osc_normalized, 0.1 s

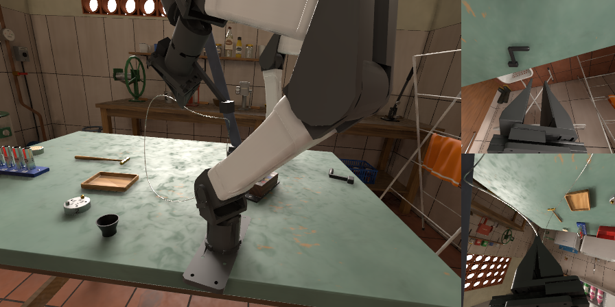R -103 -153 230, -59 48 -65, -22 -87 -44, 0. L 299 213 147, 29 -10 -95, 36 93 2, 22. Camera 163 -642 301, -26 91 -32, 95 29 6

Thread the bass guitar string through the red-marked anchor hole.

[-0.078, -0.003, -0.073, -0.051, 0.110, -0.043, 1.00, 0.000, 0.000, 0.000, 0.000, 0.000, 0.000, 0.41]
